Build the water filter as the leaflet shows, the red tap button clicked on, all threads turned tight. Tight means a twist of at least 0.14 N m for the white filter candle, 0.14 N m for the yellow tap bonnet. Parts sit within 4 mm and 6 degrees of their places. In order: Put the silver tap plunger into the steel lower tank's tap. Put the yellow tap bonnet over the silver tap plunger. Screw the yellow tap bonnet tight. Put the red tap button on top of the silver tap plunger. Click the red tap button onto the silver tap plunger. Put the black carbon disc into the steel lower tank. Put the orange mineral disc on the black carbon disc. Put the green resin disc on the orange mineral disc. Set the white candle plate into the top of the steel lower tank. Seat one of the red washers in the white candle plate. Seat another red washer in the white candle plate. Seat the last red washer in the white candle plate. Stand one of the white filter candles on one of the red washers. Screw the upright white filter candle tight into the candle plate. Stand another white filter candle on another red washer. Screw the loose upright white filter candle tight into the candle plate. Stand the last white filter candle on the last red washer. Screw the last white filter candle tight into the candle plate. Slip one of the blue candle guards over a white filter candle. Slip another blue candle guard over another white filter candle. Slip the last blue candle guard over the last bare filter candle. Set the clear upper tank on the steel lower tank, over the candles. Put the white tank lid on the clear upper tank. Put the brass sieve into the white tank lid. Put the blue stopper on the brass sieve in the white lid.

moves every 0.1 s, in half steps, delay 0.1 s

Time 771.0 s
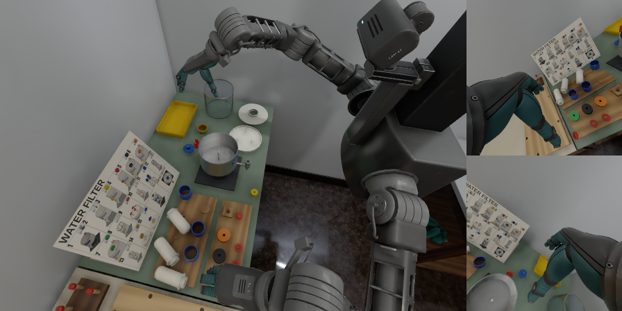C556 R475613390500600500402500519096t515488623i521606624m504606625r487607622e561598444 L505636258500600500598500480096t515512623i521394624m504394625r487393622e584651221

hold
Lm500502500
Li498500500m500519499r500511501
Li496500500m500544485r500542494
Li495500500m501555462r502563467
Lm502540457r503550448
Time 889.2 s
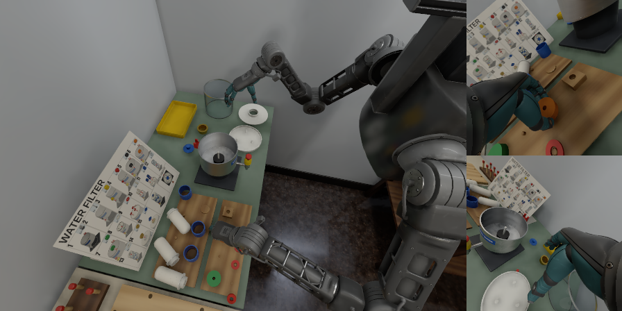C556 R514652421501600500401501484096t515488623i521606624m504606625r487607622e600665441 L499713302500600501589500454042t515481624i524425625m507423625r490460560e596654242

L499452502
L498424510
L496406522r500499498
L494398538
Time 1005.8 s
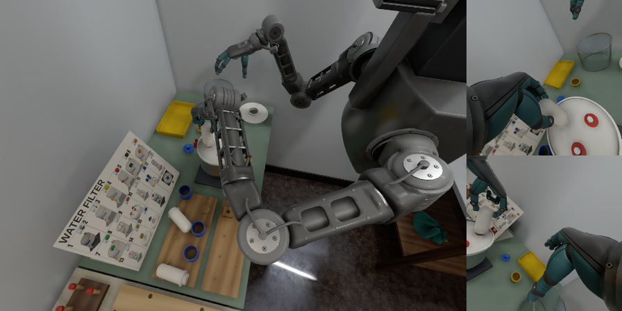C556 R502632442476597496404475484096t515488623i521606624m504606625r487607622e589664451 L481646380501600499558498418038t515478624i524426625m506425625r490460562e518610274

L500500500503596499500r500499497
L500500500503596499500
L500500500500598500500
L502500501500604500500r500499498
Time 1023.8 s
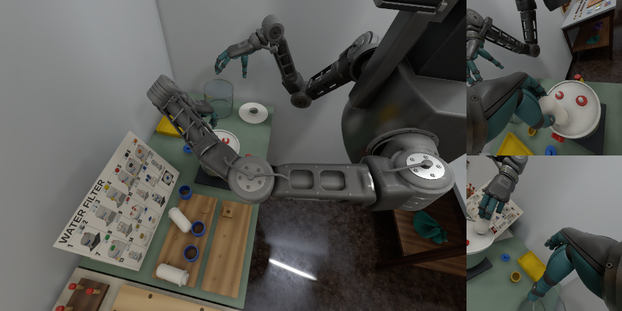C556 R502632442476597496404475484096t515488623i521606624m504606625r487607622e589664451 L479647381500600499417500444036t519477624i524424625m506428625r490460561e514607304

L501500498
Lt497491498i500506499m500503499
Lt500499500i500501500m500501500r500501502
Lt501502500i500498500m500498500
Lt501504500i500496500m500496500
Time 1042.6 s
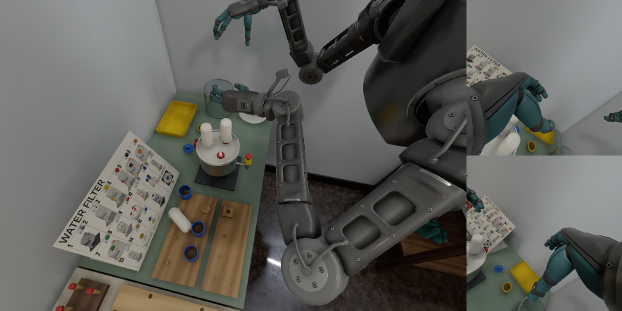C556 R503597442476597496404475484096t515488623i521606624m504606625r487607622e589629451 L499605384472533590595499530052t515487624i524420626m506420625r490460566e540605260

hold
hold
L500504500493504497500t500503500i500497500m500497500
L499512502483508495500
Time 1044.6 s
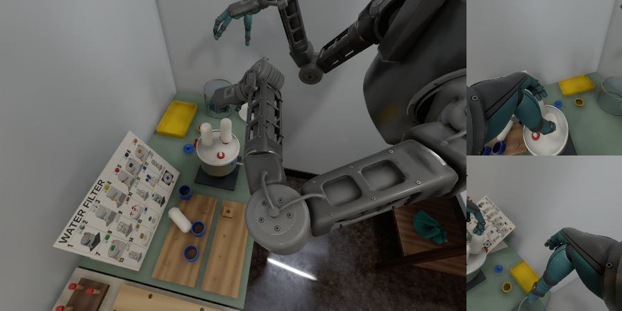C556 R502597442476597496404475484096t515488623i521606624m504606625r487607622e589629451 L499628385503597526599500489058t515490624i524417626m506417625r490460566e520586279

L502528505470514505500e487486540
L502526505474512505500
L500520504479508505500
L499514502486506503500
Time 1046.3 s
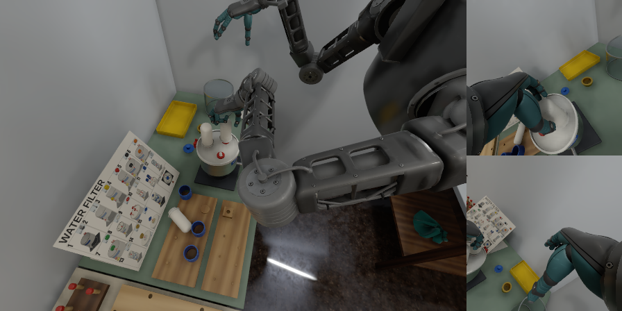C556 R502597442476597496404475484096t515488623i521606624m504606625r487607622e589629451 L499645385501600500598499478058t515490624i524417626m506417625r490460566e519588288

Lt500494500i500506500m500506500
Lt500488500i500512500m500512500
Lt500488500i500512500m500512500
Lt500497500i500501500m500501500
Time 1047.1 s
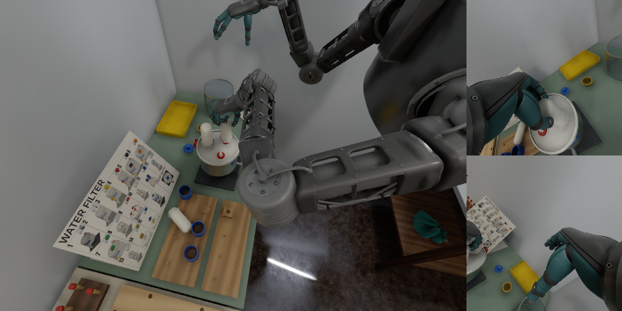C556 R502597442476597496404475484096t515488623i521606624m504606625r487607622e589629451 L499645385501600500598499478038t515479624i523426625m506426625r490460563e519588288

Lt501488498i500508499m500508499r500500497
hold
Lt501487498i499508499r500499497
Lm500508498r500499497
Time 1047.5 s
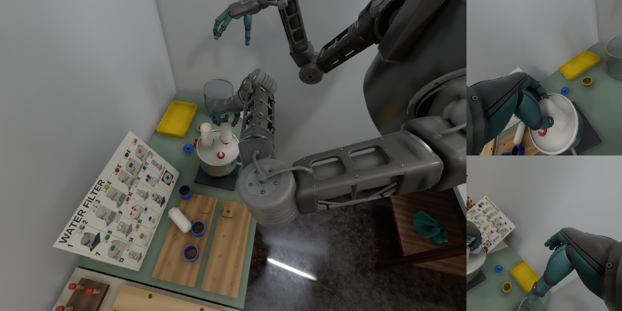C556 R502597442476597496404475484096t515488623i521606624m504606625r487607622e589629451 L499645385501600500598499478037t515479624i524427625m506427625r490459560e519588288

hold
Lr500499497
hold
hold
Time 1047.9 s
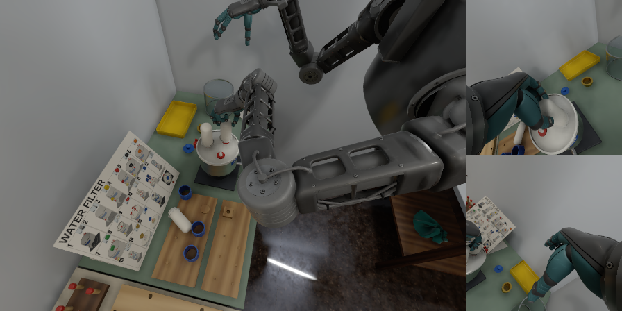C556 R502597442476597496404475484096t515488623i521606624m504606625r487607622e589629451 L499645385501600500598499478037t515479624i524427626m506427625r490458556e519588288

L502500501500506500500
L502500501500518500500t501488498i500507499m500507498r500499500e497486486
L500500500500552500500t500489498
L500500500501588498500
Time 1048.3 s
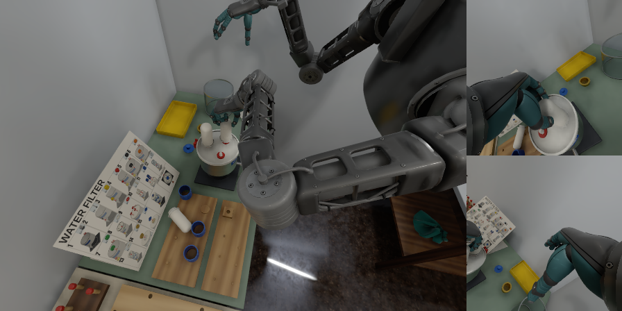C556 R502597442476597496404475484096t515488623i521606624m504606625r487607622e589629451 L499645385501600500595499469037t515479624i524427626m506427625r490457556e519587287

L499500497501602498500i499506499e501458438
L501500498500598500500m500506499e495446457
L500500500502588501500e491442479
L500500500503578499500
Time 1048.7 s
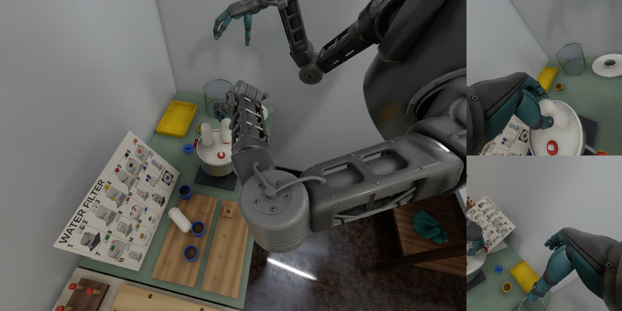C556 R502597442476597496404475484096t515488623i521606624m504606625r487607622e589629451 L499645385501600499548499412037t515480624i524427626m506427626r490457556e518576276

L498500499501570498500
L498500499500566500500
L500500500500566500500
L500500500500568500500
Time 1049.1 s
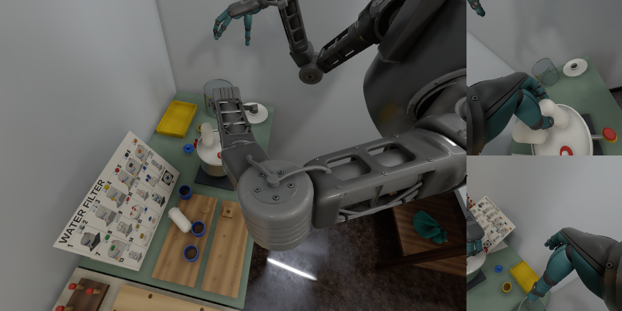C556 R503597442476597496404475484096t515488623i521606624m504606625r487607622e589629451 L499645385501600500502500400037t515480624i524427626m506427626r490457556e517572277

L499498502501570498500e505552526
L499500502501584498500
L502500501500598500500
L502500501502608501500
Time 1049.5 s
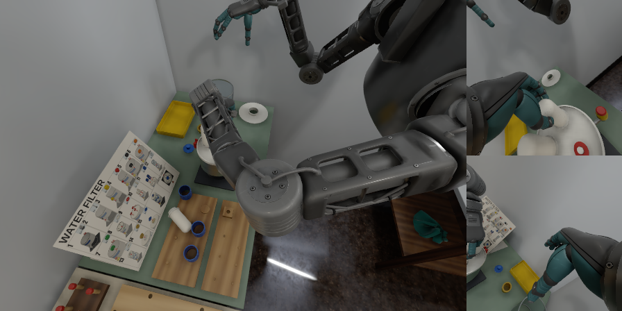C556 R502597442476597496404475484096t515488623i521606624m504606625r487607622e589629451 L499645385501600499447500415038t515480624i524427626m506427626r490457556e517581286

L502500501502612501500
L502500501500614500500
L504500501500612500500e503482619
L504498501500578500500
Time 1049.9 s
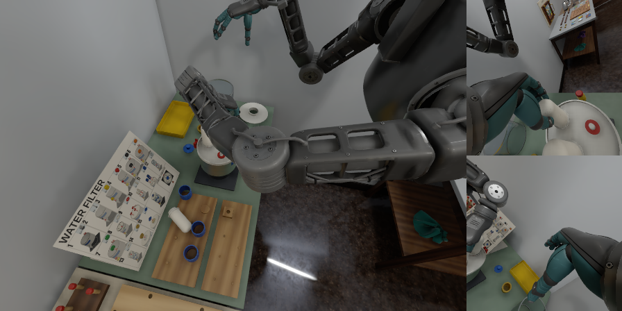C556 R502597442476597496404475484096t515488623i521606624m504606625r487607622e589629451 L499645385501600501402501478038t515480624i524428626m506428626r490457556e516581308

Lt500490498i500504499m500504498
L501500498497504501500t500496499i500502499m500502499
L500502500497490501500t500501500i500499500m500499500
L500502500497456501500t500502500i500496500m500497500e494500455
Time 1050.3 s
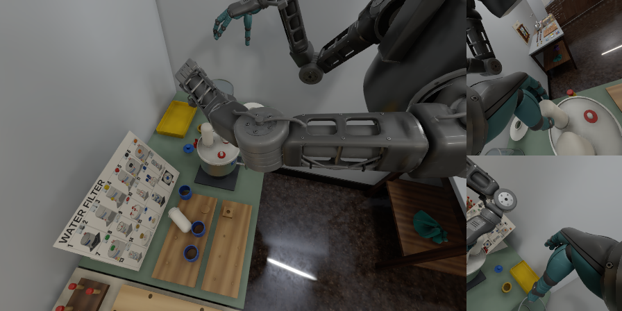C556 R502597442476597496404475484096t515488623i521606624m504606625r487607622e589629451 L499645386502600500400502491039t515482624i524428625m506428625r490457556e517580313

L499502497497418501500t500503500i500494500m500494500
L498502495497394501500t500505500i500493500m500493500r500501504e495504386
L499502497499388502500t500503500r500501505
L498500499500390500500t500501500r500501505
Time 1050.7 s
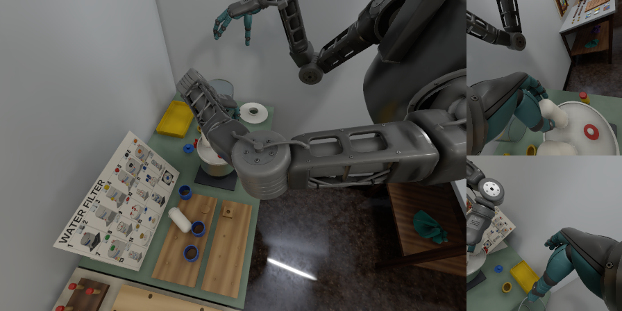C556 R502597442476597496404475484096t515488623i521606624m504606625r487607622e589629451 L499645385500600499428500431051t515487624i524421625m506421625r490458559e516581293

L500500500502392501500r500501505e508476409
L500500500502404501500r500501504e503456432
L500498500502420501500r500501504
L501500498500430500500e503478471
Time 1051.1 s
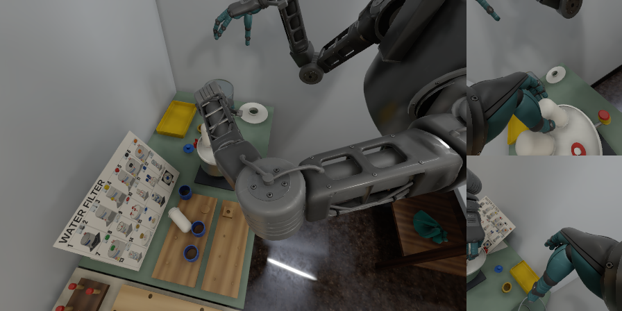C556 R502597442476597496404475484096t515488623i521606624m504606625r487607622e589629451 L499646385501600499487500401051t515486624i524420625m506420625r490459565e517574279

L503500499500432500500e508506473
L502500501500430500500e517542474
L502500501500428500500e524574483
L499500502500418500500e533598498
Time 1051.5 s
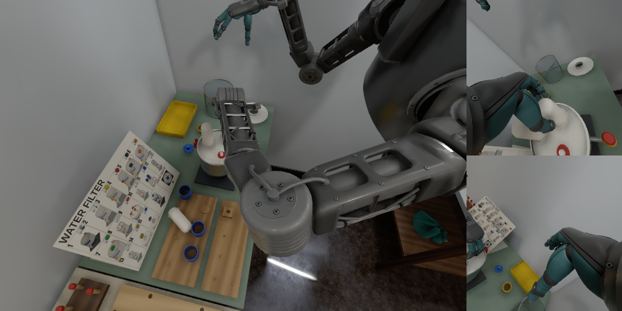C556 R502597442476597496404475484096t515488623i521606624m504606625r487607622e589629451 L500645385501600499535499406051t515486624i524420625m506420625r490459566e520581274

L498502499500404500500e536604518
L498500499499392502500t500495500i500505500m500505500
L500500500499388502500
L499498502499402502500t500495500i500505500m500505500
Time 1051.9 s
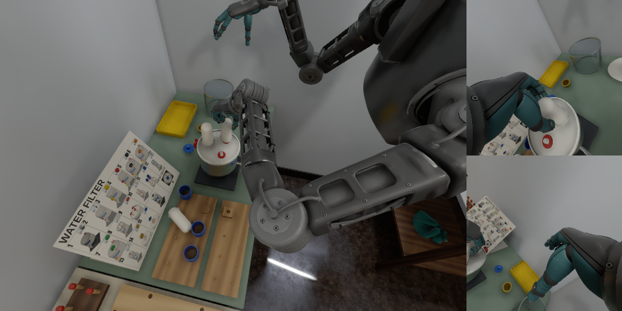C556 R503597442476597496404475484096t515488623i521606624m504606625r487607622e589629451 L499645385502600500588499453045t515483624i524423625m506424625r490459566e525598282

L500500500499428502500t500496500i499500500m500505500
L500500500497460501500t500496500
L500500500497490501500t500501500i500501500m500501500
L502502501498526499500t501496499i500504500m500502499r500500499
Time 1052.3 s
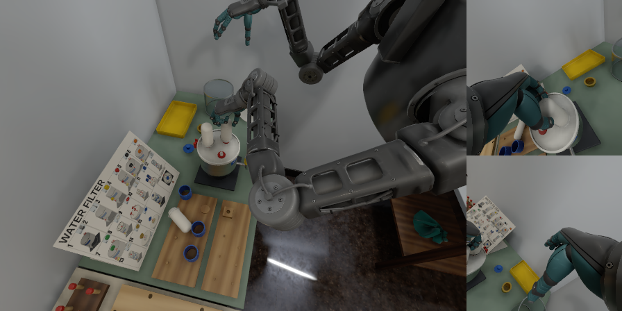C556 R502597442476597496404475484096t515488623i521606624m504606625r487607622e589629451 L499645385501600500599499485041t515481625i523424625m506426626r490459566e526602290

L500502500500570500500t501491498i500506499m500504498r500500497e493470441
L500500500500602500500m500505498
L501500498500612500500t500494499m500504499r500500497
L502500501501608498500t499492499i499505499m500505499r500500497e486440449
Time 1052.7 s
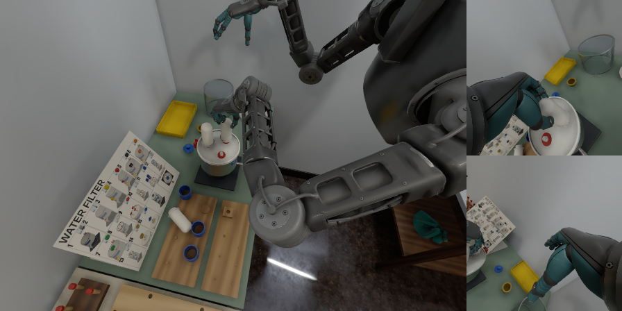C556 R502597442476597496404475484096t515488623i521606624m504606625r487607622e589629451 L499646385501600499572499431038t516479624i524425625m506427625r490459563e525595277

L500500500503596499500t499491499
L501498498503586499500r500500497
L502500501501582498500i500506499
L500500500501580498500m501506498r500499497
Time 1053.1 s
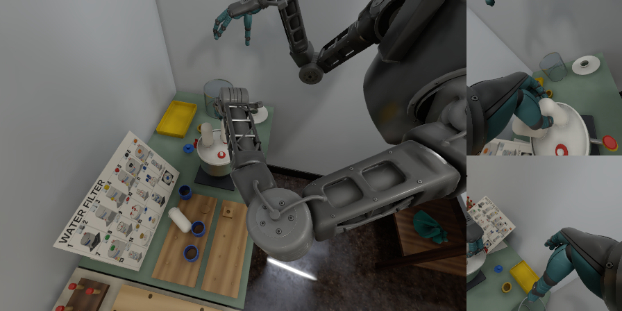C556 R502597442476597496404475484096t515488623i521606624m504606625r487607622e589629451 L499645385500600500523499403038t515478624i523425625m506426625r490459560e522587274

L502498501501580498500t501493499r500499497
L502498501501586498500t501492498
L502500501503594499500r500499498
L502500501503602499500
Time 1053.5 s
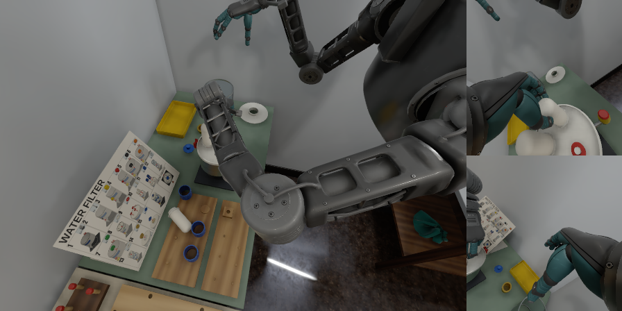C556 R502597442476597496404475484096t515488623i521606624m504606625r487607622e589629451 L499645385501600500458500409038t515479624i524426625m506427625r490458556e519587283

L504500500502608501500r500499499
L504500500500614500500e489484612
L503500499500616500500e491470621
L502498501500604500500
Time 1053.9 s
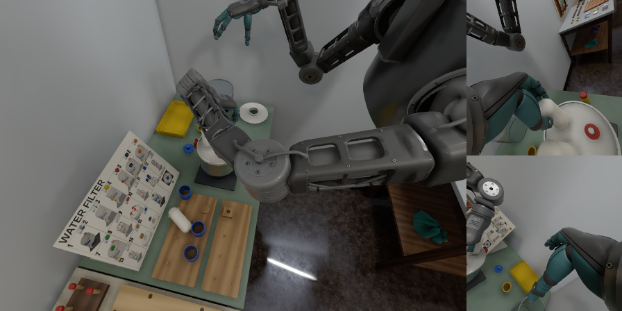C556 R502597442476597496404475484096t515488623i521606624m504606625r487607622e589629451 L499646386501600500406501466038t514480624i524427625m506427625r490457555e517585305

L503498499500562500500t502489499i499503500m500504499
hold
hold
hold
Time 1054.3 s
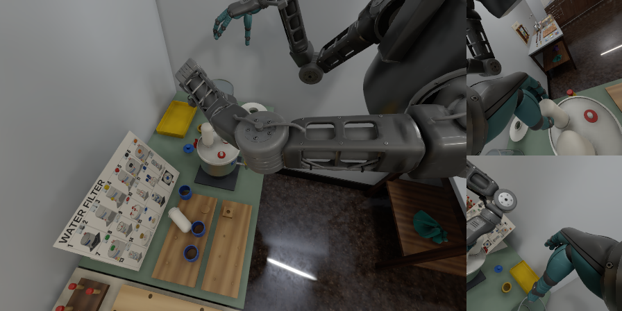C556 R502597442476597496404475484096t515488623i521606624m504606625r487607622e589629451 L499645386502600500400502493038t515480624i523427625m506428625r490457555e518583313

L500502500499494502500t501493499i500502500m500502500
L500502500499482502500t500498500i500501500m500501500e496498483
L501502498499448502500t500502500i500499500m500499500
L499502497497412501500t500503500i500496500m500496500e496514406
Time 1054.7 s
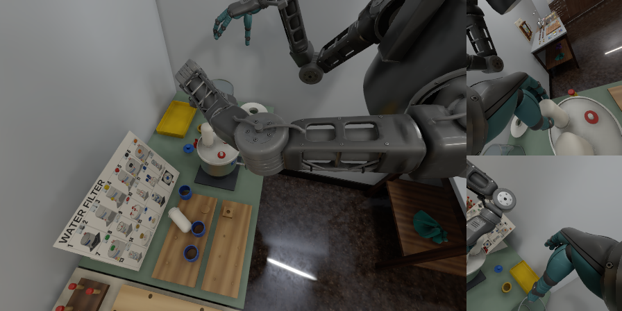C556 R502597442476597496404475484096t515488623i521606624m504606625r487607622e589629451 L499645386501600500401501485040t514482625i524427625m506428625r490457555e517583312

L500502496498392499500t501505500i500493500m500493500r500500501
L499502497500388500500i500495500r500501505e505506384
L499500497499390502500t500502500i500497500r500501506
L499498497499394502500r500501505
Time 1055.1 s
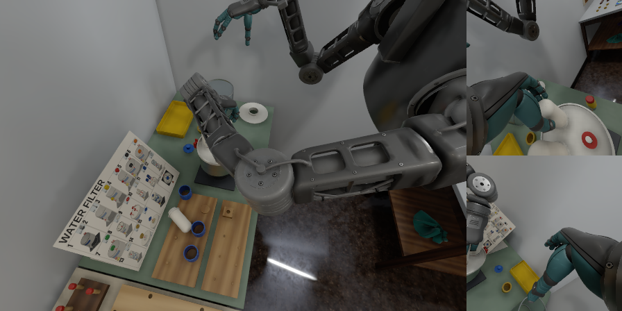C556 R503597442476597496404475484096t515488623i521606624m504606625r487607622e589629451 L499646385501600499445499417051t515487625i524421625m506421625r490458560e518585287

L500498500502404501500r500501505
L500500500504414501500r500501504
L500500500502420501500r500501503e515510461
L502500501501420498500e525546473
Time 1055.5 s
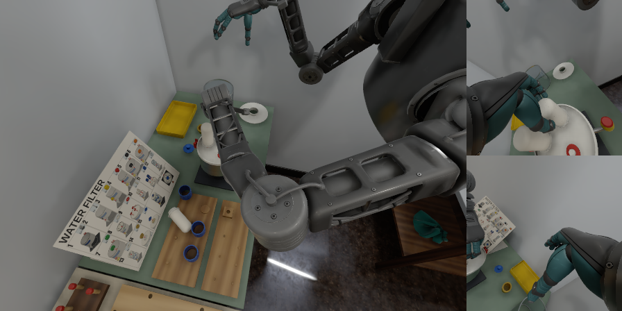C556 R502597442476597496404475484096t515488623i521606624m504606625r487607622e589629451 L499646385500600499505499400051t515487625i524420625m506421625r490459565e520584275

L504500501501416498500r500500501e539582489
L500502500500410500500e541588505
L498500499499402502500
L498500499499396502500t500495500i500505500m500505500
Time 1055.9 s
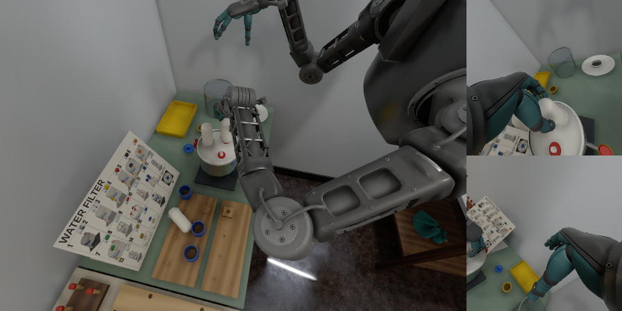C556 R503597442476597496404475484096t515488623i521606624m504606625r487607622e589629451 L500646385502600500562499422051t515487625i524420625m506421625r490459566e527599276

L497498501499390502500
L500500500497400501500t500495500i500505500m500505500
L501500503497424501500t500495500i500501500m500505500
L501502498497456501500t500495500m500501500
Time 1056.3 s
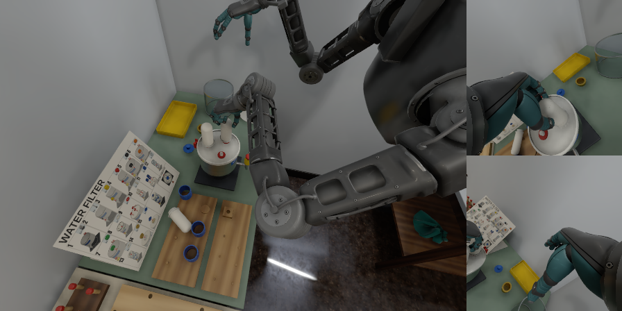C556 R502597442476597496404475484096t515488623i521606624m504606625r487607622e589629451 L499645386501600501598499478041t515481625i524425626m506426625r490459566e530608288

L501502498497486501500t500498500i500502500m500501500
L501502498498522499500t501494499i500504500m500503499r500500498
L500502500500566500500t501492498i499506499m500505498r500500497e487472445
L500500500500600500500t501494499i499504499m500504499
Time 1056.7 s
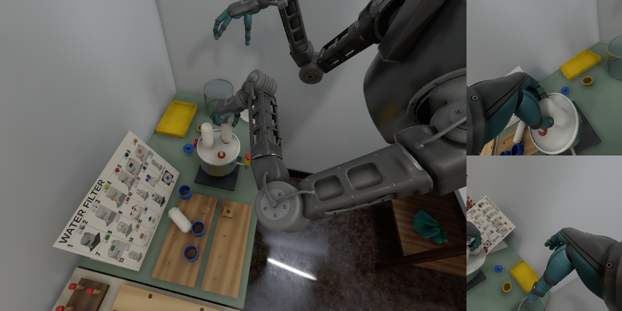C556 R502597442476597496404475484096t515488623i521606624m504606625r487607622e589629451 L499646386501600500594499466038t515479624i524426626m506426625r490459564e529606286

L500500500500612500500t500491499i499506499m500506499r500500497
L500500500501610498500t500490498i500507499r500500497e483442446
L500500500501600498500t500489498i500508499m500507499
L500500500503592499500m500507498r500499497
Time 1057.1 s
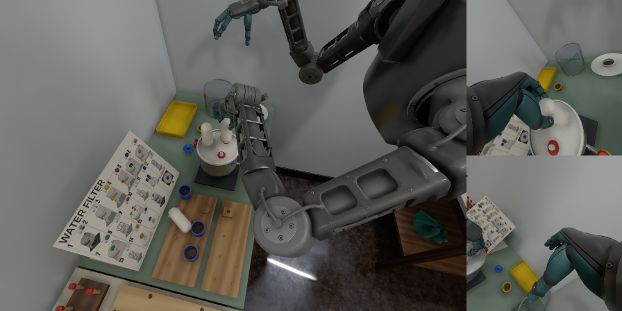C556 R502597442476597496404475484096t515488623i521606624m504606625r487607622e589629451 L499646385501600499552499414038t515479624i524426625m506427625r490459561e527599276

L502500501503588499500
L503498499501586498500r500499497
L503498499501586498500
L502500501501592498500
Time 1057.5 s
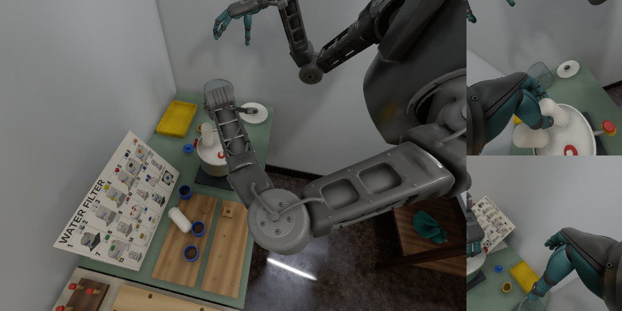C556 R502597442476597496404475484096t515488623i521606624m504606625r487607622e589629451 L499646385500600499493500400037t515479624i524426626m506427625r490458558e523592276

L502500501501600498500r500499498
L502500501500608500500
L503500499502614501500e481480604
L504500500503616499500
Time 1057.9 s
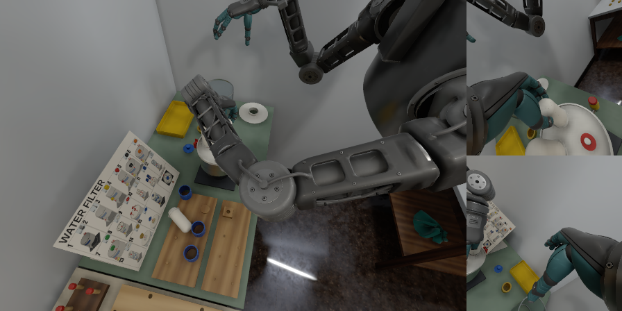C556 R502597442476597496404475484096t515488623i521606624m504606625r487607622e589629451 L499646386500600500422500438037t514479624i524427626m506427625r490457555e519590296

L504500500500616500500e492464619
L504498500500588500500t502490498i499505499m500505499
L503498499500544500500t502489498
L501500498498508499500t500494499i500502499m500502499
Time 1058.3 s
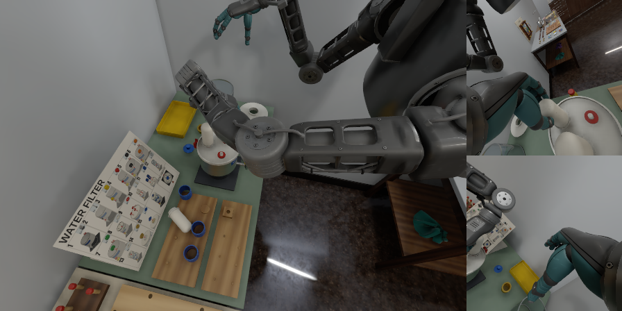C556 R502597442476597496404475484096t515488623i521606624m504606625r487607622e589629451 L499646386501600501400501491038t515481624i524428625m506428625r490457555e518585312

L501502498497492501500t499499500i500499500m500499500
L500502500499462502500t499502500i500497500m500497500
L499502497499424502500t500503500i500495500m500495500e495516419
L498502495500398500500t501505500i500493500m500493500r500501503
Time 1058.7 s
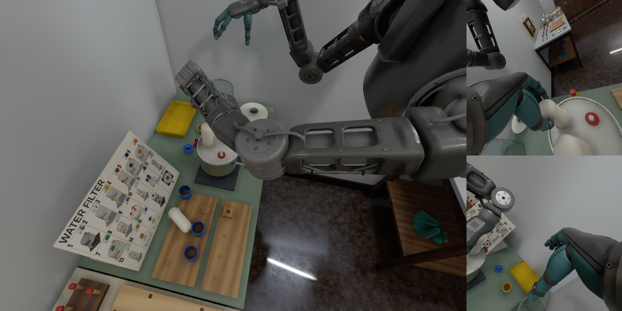C556 R502597442476597496404475484096t515488623i521606624m504606625r487607622e589629451 L499646386501600500405500468044t514484625i524425625m506425625r490457555e518587306

L500500496500388500500i500495500r500501505
L501500498500388500500t501502500r500501505e511510388
L500500500500390500500r500501506
L498500499500396500500t500499500r500501505
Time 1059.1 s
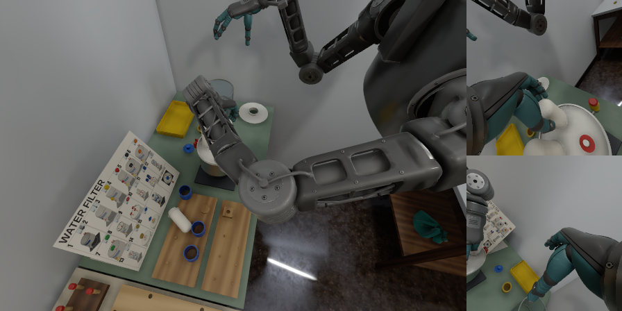C556 R502597442476597496404475484096t515488623i521606624m504606625r487607622e589629451 L499646385501600499455499411052t515487625i524420625m506420625r490459561e520589284

L500498500502404501500r500501504
L502500501502410501500e526530455
L502500501502408501500r500500501e544574474
L503502499500404500500r500500501e555598496
